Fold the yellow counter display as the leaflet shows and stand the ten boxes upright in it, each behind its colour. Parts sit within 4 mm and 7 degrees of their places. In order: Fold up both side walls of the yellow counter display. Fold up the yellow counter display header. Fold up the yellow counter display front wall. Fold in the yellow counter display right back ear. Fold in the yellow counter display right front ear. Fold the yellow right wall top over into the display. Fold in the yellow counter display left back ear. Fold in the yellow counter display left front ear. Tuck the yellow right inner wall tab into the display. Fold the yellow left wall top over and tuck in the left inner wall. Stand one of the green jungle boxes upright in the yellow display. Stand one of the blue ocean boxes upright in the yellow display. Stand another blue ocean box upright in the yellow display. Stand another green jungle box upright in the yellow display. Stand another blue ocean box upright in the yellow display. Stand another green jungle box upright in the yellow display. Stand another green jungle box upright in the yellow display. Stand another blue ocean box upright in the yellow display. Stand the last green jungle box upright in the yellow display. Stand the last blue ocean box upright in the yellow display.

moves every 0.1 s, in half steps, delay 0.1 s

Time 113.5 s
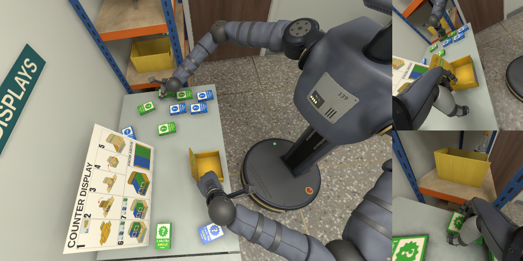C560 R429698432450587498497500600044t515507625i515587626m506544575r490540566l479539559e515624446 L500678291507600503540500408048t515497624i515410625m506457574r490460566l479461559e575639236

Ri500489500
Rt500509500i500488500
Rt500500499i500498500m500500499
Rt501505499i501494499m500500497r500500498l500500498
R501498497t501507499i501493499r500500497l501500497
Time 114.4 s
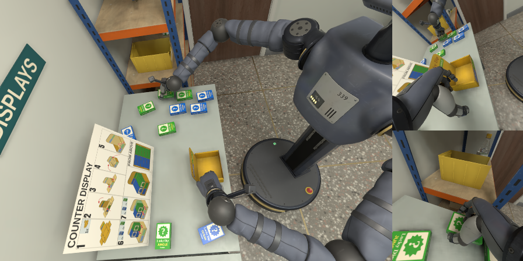C560 R430694428451587495491500600034t515512624i515579626m506544570r490540562l479540556e516622447 L500678292507600503540500408048t515497624i515410625m506457574r490460566l479461559e575639236

R515480416500462500500i501490499m500500497r500500497l500500498
R515488412500460500500
R515492412500460500500m500500497r500501497l500501498
R515496412500462500500e493496492
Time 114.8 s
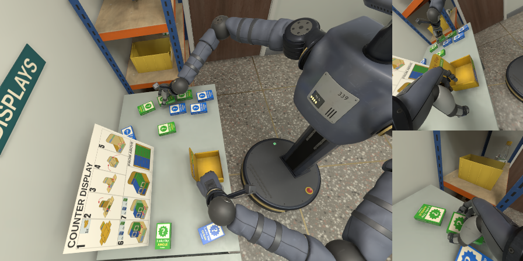C560 R433689409454587482464500593034t515512624i515579625m506544567r490540559l479540553e517620448 L500678291507600503540500408048t515497624i515410625m506457574r490460566l479461559e575639236

R515498412500462500500m500500497r500501498l500501498
R515498410500462500500
R513498411498460501500
R513500411498460501500m500501499r499501499l500501499
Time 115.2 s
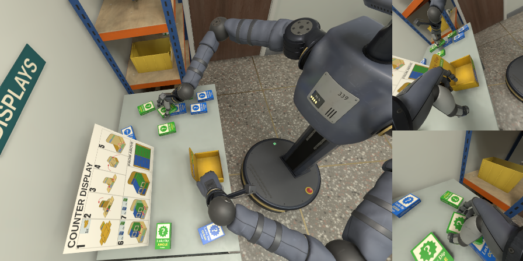C560 R436689392460587472442500582034t515512624i515579625m506544564r491541557l478541552e515620446 L500678291507600503540500408048t515497624i515410625m506457574r490460566l479461559e575639236

R515500410500462500500e483500476
R513498412500462500500e482498474
R513498411500462500500r500502499e485502476
R513500411500462500500e484504472
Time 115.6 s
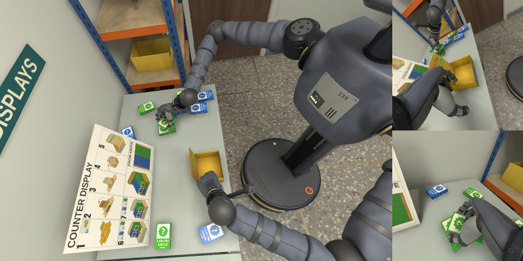C560 R440689371471587460419500559035t515512624i515579625m506545563r490542556l478542551e512621442 L500678291507600503540500408048t515497624i515410625m506457574r490460566l479461559e575639236

R515500410500462500500e482504468
R513498411500462500500e482500466
R513498411500460500500e480498461
R513498411498460501500
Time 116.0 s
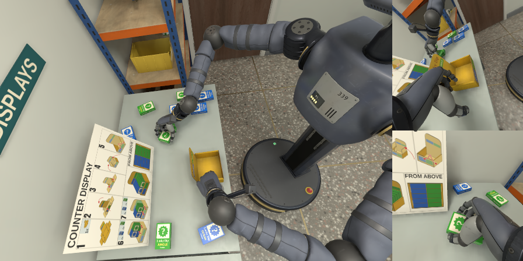C560 R443689351483587454406500534035t515512624i515579625m506545563r490543556l478542551e508621435 L500678291507600503540500408048t515497624i515410625m506457574r490460566l479461559e575639236

R513498411498462501500
R515500410499462498500
R514500408500462500500e477490442
R512500409500462500500e478486438
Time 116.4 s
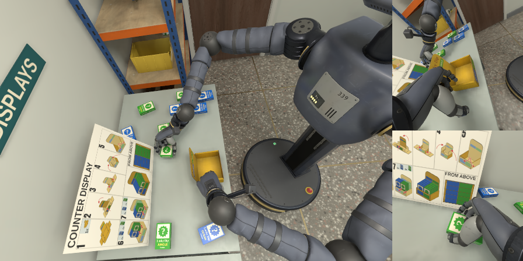C560 R446689331498587450400501506035t515512624i515579625m506545563r490543556l478542551e504622425 L500678291507600503540500408048t515497624i515410625m506457574r490460566l479461559e575639236

R512500409500462500500
R512502409500462500500
R515506410500462500500
R513508411500462500500e487484411
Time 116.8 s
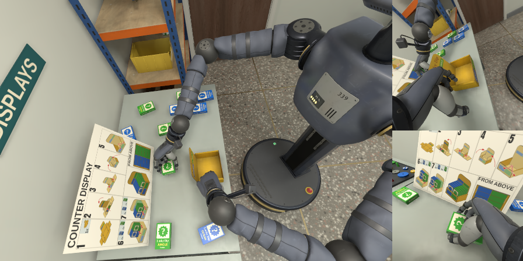C560 R450690312512587452403501477035t515512624i515579625m506545563r490543556l478542551e500619411 L500678291507600503540500408048t515497624i515410625m506457574r490460566l479461559e575639236

R511514418500464500500e494490413 Le501494497
R509516425498468501500
R508526440498474501500
R508536457500480500500
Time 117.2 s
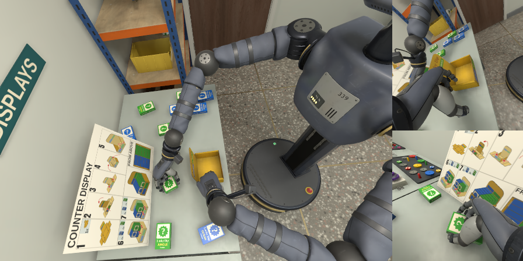C560 R452693294524587456411501454035t515512624i515579625m506545563r490543556l478542551e499619393 L500678291507600503540500408048t515497624i515410625m506457574r490460566l479461559e575638236

R506532475500488500500
R502518489
Rt501505500i500495500
Rt501500500i500499500
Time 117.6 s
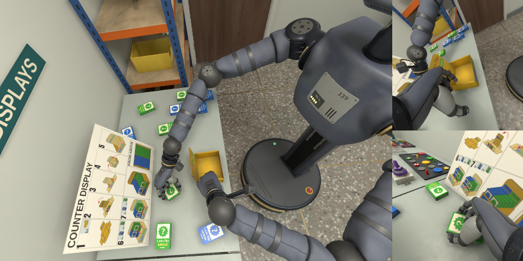C560 R453698290527587458415501447035t515512624i515579625m506545563r490543556l478542551e501628386 L500678291507600503540500408048t515497624i515410625m506457574r490460566l479461559e575638236

Rt500498500i500501500
Rt499497500i500503500
Rt499496500i500504500
Rt500493500i500509500m500499503r500499502l500499501
